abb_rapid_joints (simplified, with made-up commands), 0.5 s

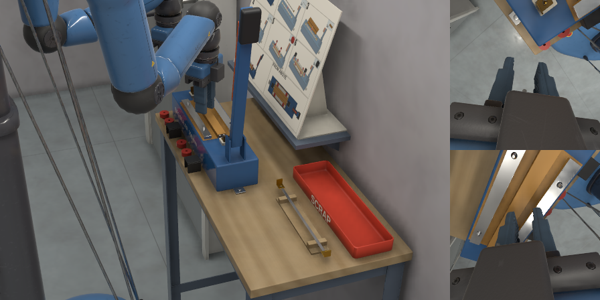R joints -39 8 94 0 -102 98, 394 39 113, 0 0 -100, -86 -51 1, 22. L joints 4 -6 111 0 -106 -60, 397 235 126, 0 0 -100, -84 -55 0, 30. Torso joints 819. Base. Camera -326 -1362 974, 41 74 -53, 88 -48 0
T_ROB_R: MoveAbsJ [-39.0,7.9,93.5,0.0,-101.7,98.2], v10, fine, tool0;
T_ROB_R: g_MoveTo 22.4;
T_ROB_L: MoveAbsJ [3.6,-5.6,111.4,0.2,-105.9,-60.2], v10, fine, tool0;
T_ROB_L: g_MoveTo 30.3;
Set_torso [819.4];
Set_base [0.0,0.0,0.0];

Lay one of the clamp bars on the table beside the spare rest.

T_ROB_R: MoveAbsJ [-37.1,15.6,82.8,-0.3,-98.4,134.4], v150, fine, tool0;
T_ROB_L: MoveAbsJ [5.3,-4.6,110.6,0.2,-106.0,-69.9], v30, fine, tool0;
Set_base [-0.1,-0.1,0.0];
